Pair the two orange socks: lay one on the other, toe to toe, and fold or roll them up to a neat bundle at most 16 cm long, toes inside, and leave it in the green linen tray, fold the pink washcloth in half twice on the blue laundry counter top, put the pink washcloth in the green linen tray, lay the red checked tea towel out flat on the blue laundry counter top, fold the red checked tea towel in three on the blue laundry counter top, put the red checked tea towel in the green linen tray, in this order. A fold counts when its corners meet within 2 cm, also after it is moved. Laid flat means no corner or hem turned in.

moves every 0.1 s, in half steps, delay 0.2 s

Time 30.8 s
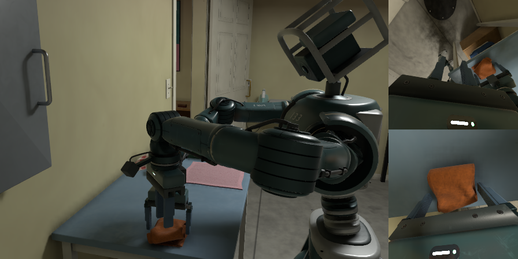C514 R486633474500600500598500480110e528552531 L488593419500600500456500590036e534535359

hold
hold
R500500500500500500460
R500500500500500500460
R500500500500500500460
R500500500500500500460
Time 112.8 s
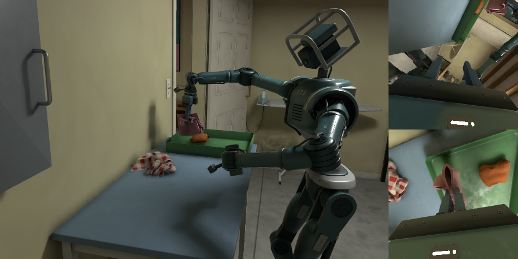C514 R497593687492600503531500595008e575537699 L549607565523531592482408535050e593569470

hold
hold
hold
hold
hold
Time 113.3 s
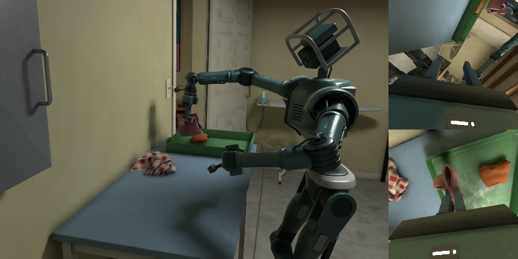C514 R497594687491600502531500595008e576537699 L549607565523531592482408535050e593569470

hold
hold
hold
hold
hold
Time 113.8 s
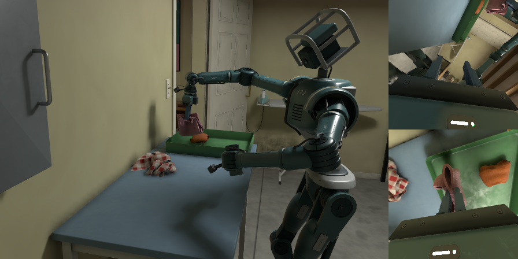C514 R497594687491600503531500595008e576537699 L549607565523531592482408535050e593569470

hold
hold
R508498476 L492500489495500503497
R515496447e501486497 L482500478489500506495
R523494423497498499500e501480493 L473498466483500507500
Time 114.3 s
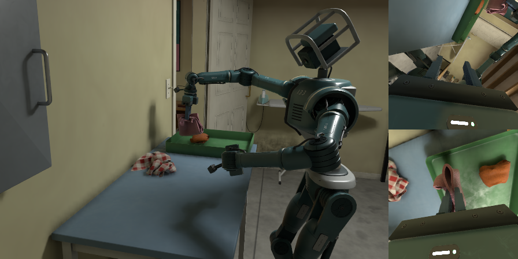C514 R497594687491600503531500595008e576537699 L549607565523531592482408535050e593569470

R528492406495498498500 L469498458479500507497
R530492398495498498500 L465498455478500509500
R531494396496498497500 L463498456478502509500
R531496396496498497500 L463498456479502507500
R530498394495498498500 L464500458479502507496
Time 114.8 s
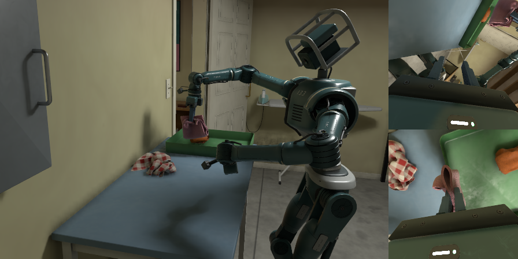C514 R503592665492600501530502596008e575533697 L542607555521547586488414550042e593565469

R530502394495496498500 L469500462480502508500
R531504396496496497500e478488457 L473498465481502507500
R532508397496498497500e478488453 L473498466483500507500
R530514398495498498500 L474500468485500506496
R530518397495498498500 L479500473487502505500
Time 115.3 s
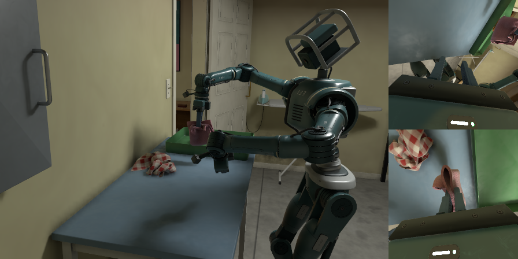C514 R512592636494600498528503596008e570530688 L533606544519564575495425566038e589563470

R530520397496498497500 L480498474487502505500
R530522398496496497500 L480500474487500505500
R530522398495496498500 L481500476488500504497
R529522399e484506430 L482498478488502504500
R530522401496498500500 L481500476488502504500
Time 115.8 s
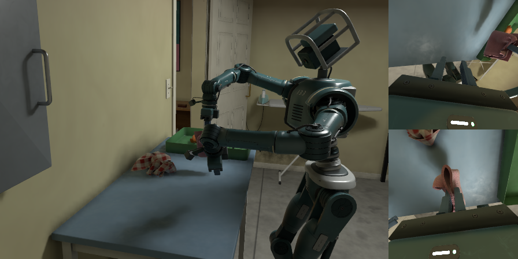C514 R521597607496600496526505596008e564531672 L526606536516574565499434575034e587561472

R527530409493498499500 L482500478488502504500
R525540422491498500500 L485498481490500503500
R516552458488498502500 L490500489493500504500
R510560493484498504500 L495500496
R507554521484498504500
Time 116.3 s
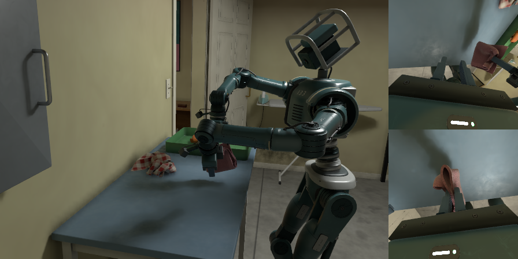C514 R528605582497600491525509596008e560535654 L521606530514581557502442582031e584560473

R508544537484500504500
R511534544484500504500
R511528544486498503500
R511526542486500503500e513510559
R511526542488500502500
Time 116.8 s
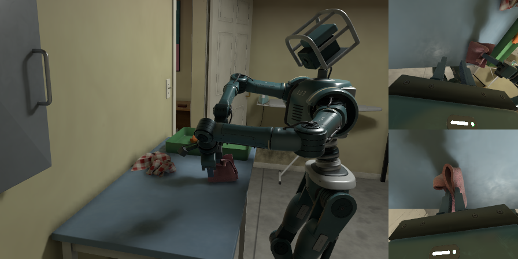C514 R531618587494597477524524594008e560543666 L521606529513582556503444583031e584560473

R509526538490500503500
R510528536490500503500
R509528534489500501500
R509528534489500501500
R508528532490500503500
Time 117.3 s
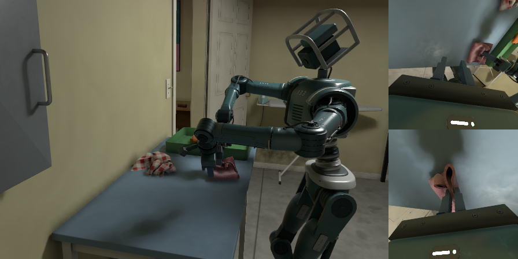C514 R534626598491594467523534591008e563546681 L521606529513582556503444583031e584560473

R508524528492500502500
R504514516
R501506506
hold
hold
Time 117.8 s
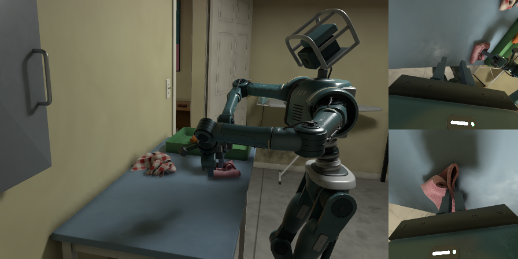C514 R536632605490591461522541589008e567551690 L521606529513582556503444583031e584560473

R501500506501500502510
R504498512501500502522
R505496513
R503492514
R503476514
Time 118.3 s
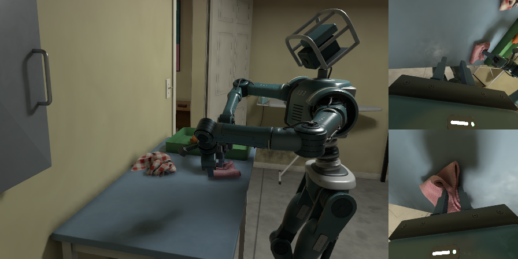C514 R536632607490592461522540589029e568551691 L521606529513582556503444583031e584560473

R503456514502500499504
R495442512511500499500
R483440507521500501507e491446473
R474452498530500500500
R469468492536502499506
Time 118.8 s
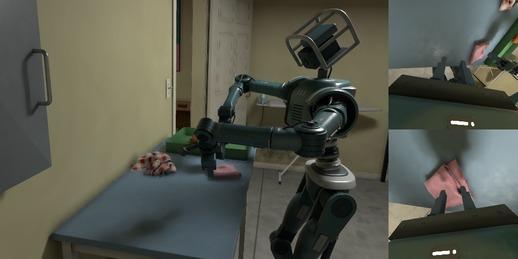C514 R536622611490594466522535591039e571546694 L521606529513582556503444583031e584560473

R468474487536502499500
R469476489531502499503
R475480491527502500500
R483486493519502501500
R492494497510500502500
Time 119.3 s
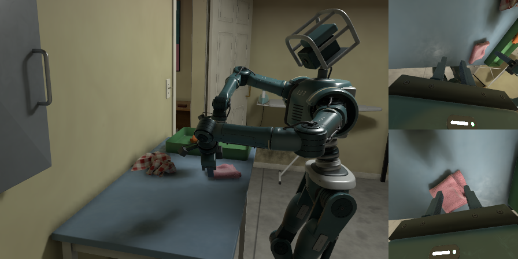C514 R528613608490599496524506597050e564534676 L521606529513582556503444583031e584560473

R496498500
hold
hold
R519504485503506505506
R539506471506512512517
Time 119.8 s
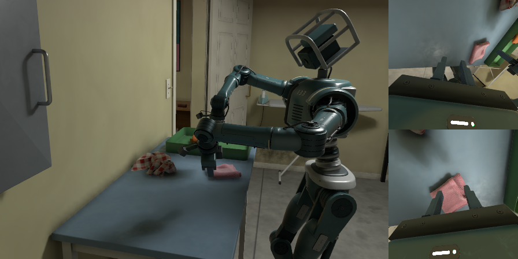C514 R526611608489599503524499597050e563532670 L521606529513582556503444583031e584560473

R555508458511516521500
R567512447512520528515
R573512441510522528500e505468401
R571512445509522527508
R557510457508518523500
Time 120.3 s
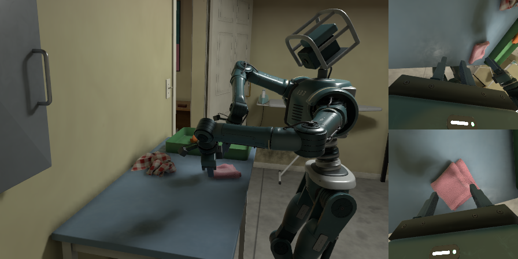C514 R539614597473595514538497593079e562527658 L521606529513582556503444583031e584560473

R541508470505512518500
R521504484502506508500
R506500495
hold
hold
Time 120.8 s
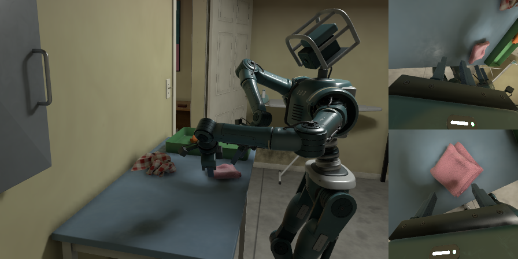C514 R551616588460589522548500588084e565524637 L521606529513582556503444583031e584560473

hold
hold
R488504511500492491493
R475508522498482483481
R461514534495472473500
R453516540492464468482
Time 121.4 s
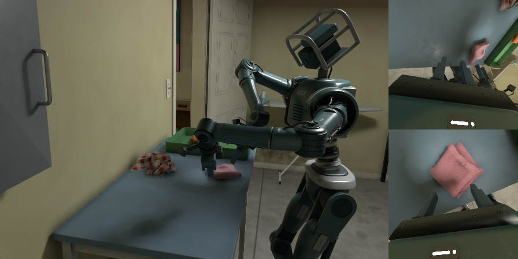C514 R549616590463591520544498590074e564524639 L521606529513582556503444582031e584560473

R447516546489458465500
R447518546487456466484
R449522545486456469500
R452528541486460473495
R467538528489472483500
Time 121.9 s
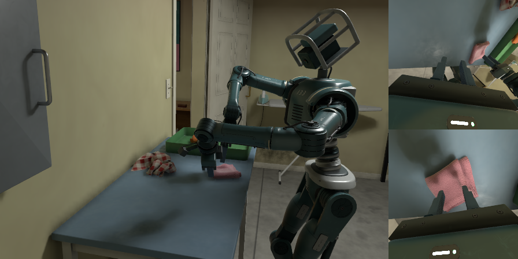C514 R536621601489599502509498600040e561533663 L521606529513582556503444583031e584560473

R486546512495486494500
R496546502
R499538498500498500491
R500522496
R499506494501500502490
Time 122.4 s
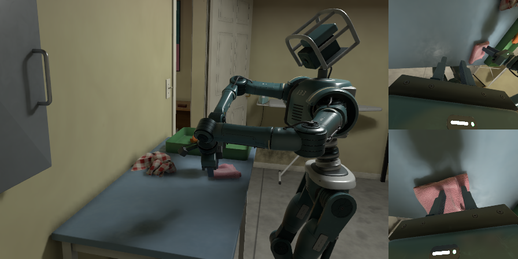C514 R530632607501600495492505600034e560546671 L521606529513582556503444583031e584560473

R501502493
R503502492500500500490
R502502490
R502504490500502500494
R503504489500500500494
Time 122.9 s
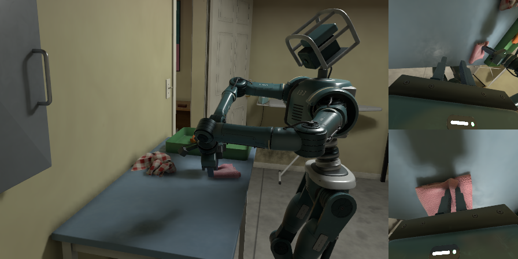C514 R530633605500600495491505599011e560547669 L521606529513582556503444583031e584560473

R503502489
hold
hold
R503498501496504497500e502496508
R505494504492506497500e505492518
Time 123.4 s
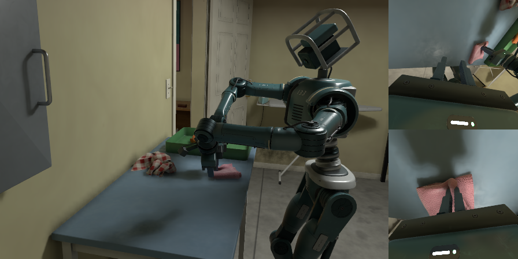C514 R530633603500600495491505599007e559548667 L521606529513582556503444583031e584560473

R504496507490506498500
R502496508490506498500
R504498507490506498500
R504502507490506498500
R503504505490506498500
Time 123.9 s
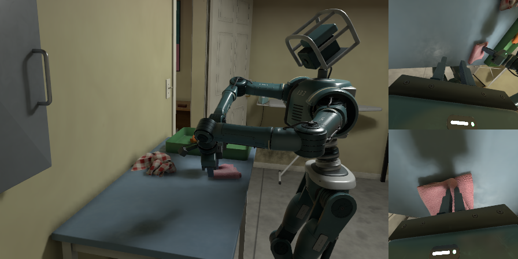C514 R531632604501599487496513599007e561547672 L521606529513582556503444583031e584560473

R502504508490506498505
R500504509
R499504512497500499512
R499502512
R499502512
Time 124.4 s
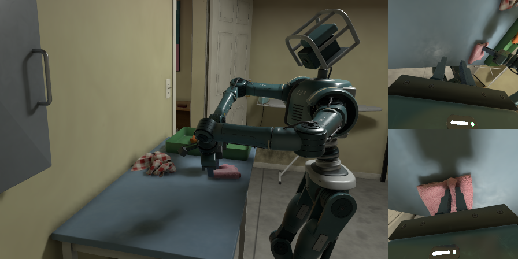C514 R531633606502598479500521598017e562549678 L521606529513582556503444583031e584560473

R499502519
R498500526
R497494529
R500484525503500501506
R506456511504502503500
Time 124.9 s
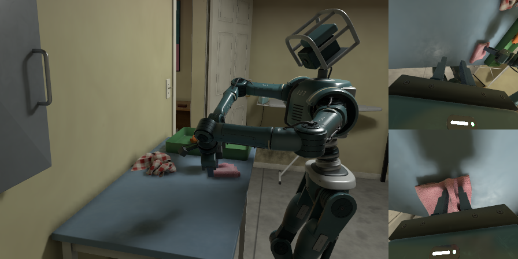C514 R531633612502598479500521598024e564549682 L521606529513582556503444583031e584560473

R516434496505502509533
R543442478512504523500
R570460461518506534540
R580472454520506539538
R576478456520508539540
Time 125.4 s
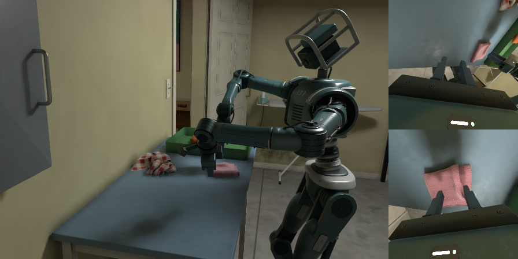C514 R537621611489598486500514599052e566539685 L521606529513582556503444583031e584560473

R561484466517508532534e489456409
R543488475509506522500e495472426
R522494486504502512500
hold
R500500500
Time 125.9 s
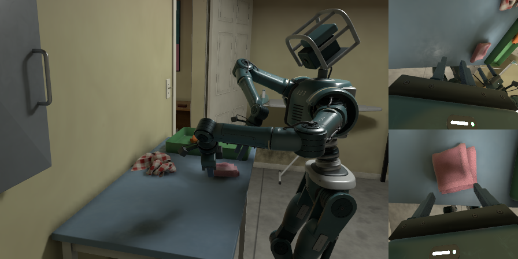C514 R554615601459591501503500600097e564525663 L521606529513582556503444583031e584560473

hold
R502500504499500498490 L502500504
R504496521497500495500 L505502522496500500500
R508490541494500488474 L509506547489500501500
R512484562488498481500 L513508577484500504500e478490514
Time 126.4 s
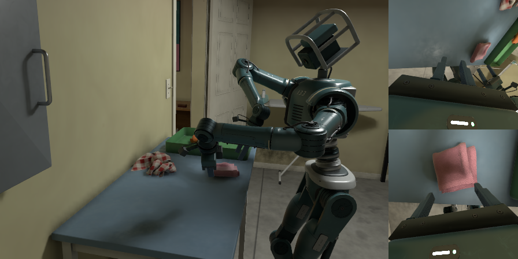C514 R554615602460592501503501600092e564524663 L521606530513582555502444583031e584560473

R514482578483496477470 L518510595479498504500
R516480586482496473500e567504637 L520508603478498505500
R517478584483498473470e575508623 L520510603478500505503
R515480580484498474500 L520512603478500505500
R513482577486496478478 L520514603478498505500
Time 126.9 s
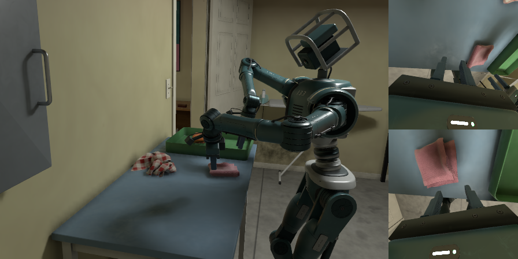C514 R558610621479597487502513599049e575524692 L525608553510591540504460591032e576557479

R509484565488496481500 L518514603478498505500
R508488550490498485493 L521518604478498505500
R507494530495500491500 L519522601479498507500
R504496516497500495500 L519524601480498506500
R501498506 L521526600479498504500
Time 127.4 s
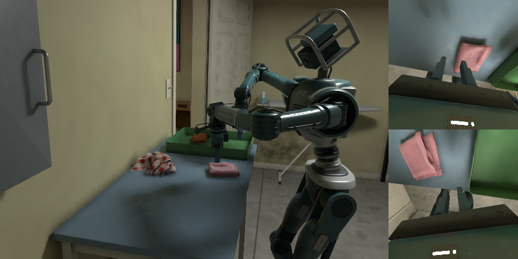C514 R561606639498597475504525597020e596532715 L531613582505598519504481598034e559556500

L519528601479498504503
L518534595480500506500
L518538583482500505500
L513546554488500504500
L504550525496500502500
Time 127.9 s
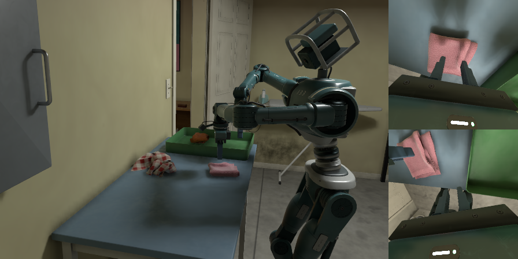C514 R561606640499597474504526597020e598533717 L536621609501600498504502600037e549556533

L501548506500500500500
L500542500500500500490
L500524496
L499506494500500500482
L500502491
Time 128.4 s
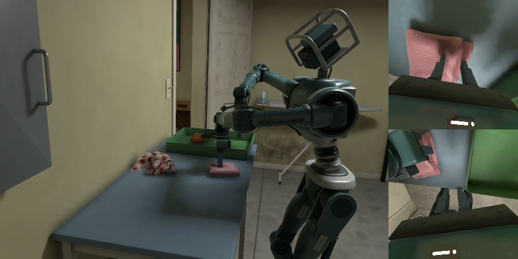C514 R561606640499597474504526597020e598533717 L537634614500600494503506600032e550562545

L500502491502500499490
L500502491
L500500491500500500495
L499500489498500501495
L500502491
